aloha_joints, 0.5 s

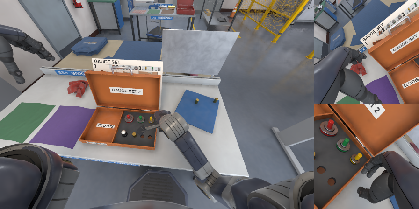R joints -19 16 -29 120 -11 -102 26, 365 19 93, 0 0 -100, 95 30 -1, 29, tips 15 24 124, 24 68 125, 7 69 125, -10 40 66, -22 39 59. L joints 89 99 -38 98 99 -104 15, 368 399 413, 0 0 -100, -100 0 0, 96, tips 15 12 123, 21 -106 124, 4 -106 125, -13 -107 122, -28 -104 102. Torso joints 552. Base. Head 5 52. Camera 107 8 606, 61 5 -79, 9 -100 0
[1.557, 1.721, -0.666, 1.704, 1.720, -1.806, 0.267, 1.00, 0.015, 0.012, 0.123, 0.021, -0.106, 0.124, 0.004, -0.106, 0.125, -0.013, -0.107, 0.122, -0.028, -0.104, 0.102, -0.330, 0.280, -0.503, 2.098, -0.187, -1.779, 0.455, 0.30, 0.015, 0.024, 0.124, 0.024, 0.068, 0.125, 0.007, 0.069, 0.125, -0.010, 0.040, 0.066, -0.022, 0.039, 0.059, 0.552, 0.000, 0.000, 0.000, 0.088, 0.908]

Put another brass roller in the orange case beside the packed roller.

[1.557, 1.721, -0.666, 1.703, 1.719, -1.806, 0.266, 1.00, 0.015, 0.012, 0.123, 0.021, -0.106, 0.124, 0.004, -0.106, 0.125, -0.013, -0.107, 0.122, -0.028, -0.104, 0.102, -0.102, 0.267, -0.341, 2.093, -0.016, -1.712, 0.172, 0.31, 0.015, 0.024, 0.124, 0.024, 0.068, 0.125, 0.007, 0.068, 0.125, -0.010, 0.041, 0.065, -0.021, 0.039, 0.060, 0.552, 0.000, 0.000, 0.000, 0.088, 0.908]
